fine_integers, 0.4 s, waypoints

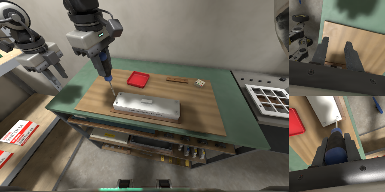R 404 128 242, 0 0 -100, -93 36 0, 29. L 441 339 169, 0 0 -100, 98 -19 0, 33. Base. Head 0 50. Camera 117 0 450, 64 0 -77, 0 -100 0
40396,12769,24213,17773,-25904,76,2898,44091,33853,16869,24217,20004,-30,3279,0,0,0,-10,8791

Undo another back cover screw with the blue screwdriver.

40396,12754,24210,5646,-30876,45,0,44051,33860,16880,24215,20002,-25,3279,-16,-2,-2,-5,8776
